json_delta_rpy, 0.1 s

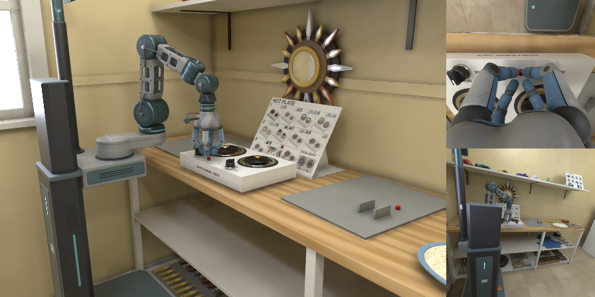R 340 -270 105, 0 0 -100, 70 72 0, 18, tips 0 -19 157, 19 0 157, 0 18 157, -19 0 157. Base. Camera -496 -1543 505, 56 79 -25, 81 -58 -2

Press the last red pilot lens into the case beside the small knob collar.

{"arm": {"position": {"x": 0.2, "y": 0.1, "z": 8.6}, "grip": 0.21}}
